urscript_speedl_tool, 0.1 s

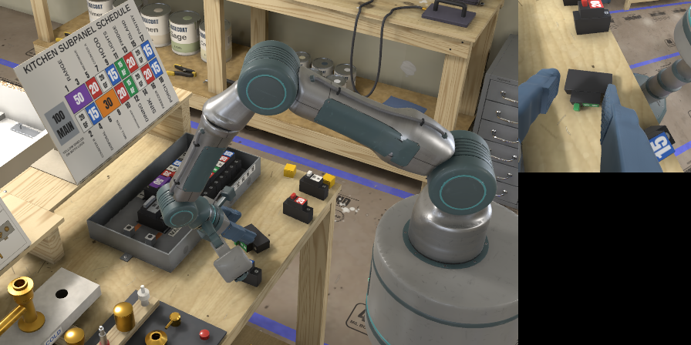R -29 1147 1214, 59 72 37, 46 8 -88, 57. Base. Camera 2065, 0 62 79, 100 0 0

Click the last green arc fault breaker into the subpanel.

speedl(in_tool([-0.004, 0.002, 0.006, 0.14, 0.30, -0.39]), a=5)
rq_move(93)
set_base([0.000, 0.000, 0.00])
